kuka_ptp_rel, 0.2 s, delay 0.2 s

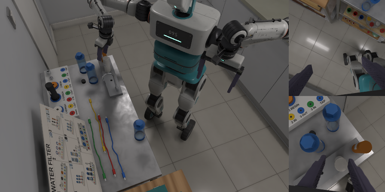R joints 107 82 -96 138 88 -106 136, 306 -370 1018, 6 -25 -97, -99 -17 -2, 58. L joints -7 129 39 109 137 -99 39, 325 297 1228, 0 0 -100, 0 -100 0, 128. Torso joints 395. Base. Camera 989 378 1962, -49 -32 -81, -55 84 0

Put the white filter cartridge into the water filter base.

R: PTP_REL {A1 0.01, A2 0.24, A3 0.06, A4 0.24, A5 0.01, A6 -0.02, A7 0.01}
L: PTP_REL {A1 0.18, A2 -0.04, A3 0.03, A4 0.14, A5 0.06, A6 -0.05, A7 0.12}
